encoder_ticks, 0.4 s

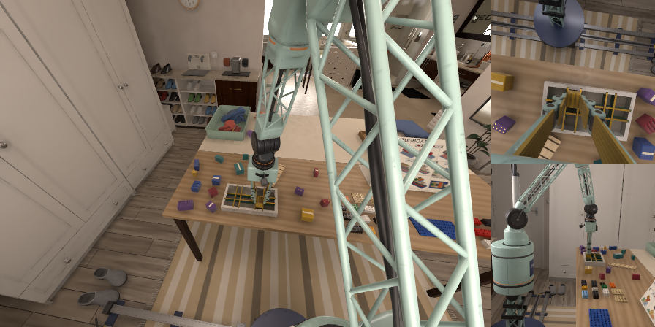R joints -22 35 130 0 15 -157, 560 216 101, 0 0 -100, 0 100 0, 33. Torso joints 147. Base. Camera 63 221 783, 73 10 -67, 13 -99 0
1796,2445,3530,2044,2219,258,33,147,0,0,2048

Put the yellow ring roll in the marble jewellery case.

1796,2452,3529,2052,2213,248,0,147,0,0,2048
